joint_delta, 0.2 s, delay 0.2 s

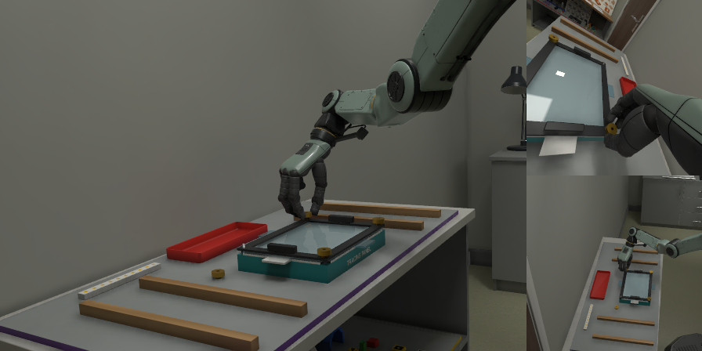R joints 59 43 46 36 -95 -99, 487 -466 81, 0 0 -100, 75 66 0, 21, tips 20 36 148, 31 76 149, 7 76 149, -13 52 68. Torso joints 692. Base. Camera 275 878 370, 22 -96 -15, -97 -22 -6

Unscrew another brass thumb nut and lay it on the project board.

R506389716492566764508t500496500i500503500m500505500r500498506
